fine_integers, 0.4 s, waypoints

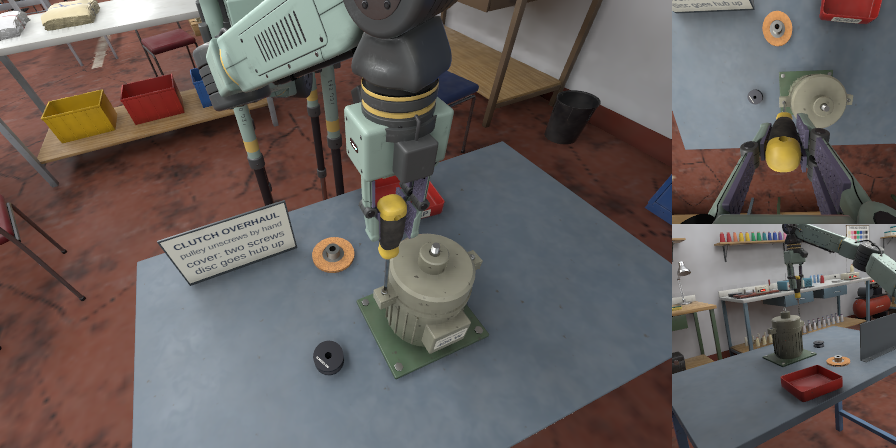R 831 2 332, 0 0 -100, -2 100 0, 31. Base. Camera 1074 -124 628, -66 16 -74, 32 95 -8
83062,194,33165,304,-31391,27,3083,0,0,0

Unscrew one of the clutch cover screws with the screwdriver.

82925,47,33380,-11208,-29397,46,2159,-7,-2,0
